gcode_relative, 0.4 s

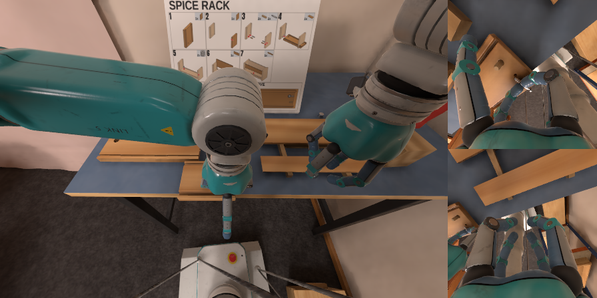R 269 -193 104, 0 0 -100, -94 -35 1, 26, tips 0 -20 123, 20 0 123, 0 20 123, -20 0 123. L 281 -24 19, 5 0 -100, -8 -100 0, 2, tips 0 7 110, 85 0 117, 0 -8 111, -86 0 116. Base. Head -5 52. Camera 151 -7 331, 61 -5 -79, -9 -100 0

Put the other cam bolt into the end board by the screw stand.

T1 G91 G1 X25.2 Y4.8 Z20.8 A0.0 B0.0 C-9.0 S35.6
T1 M100 (thumb) 0.0 -4.9 1.0
T1 M100 (index) 4.9 0.0 0.0
T1 M100 (middle) 0.0 4.9 0.0
T1 M100 (ring) -5.5 0.0 0.0
T2 G91 G1 X2.2 Y5.9 Z2.8 A0.0 B0.0 C0.0 S0.0
T2 M100 (index) -0.9 0.0 1.1
T2 M100 (middle) 0.0 1.8 -0.6
T2 M100 (ring) 0.9 0.0 0.9
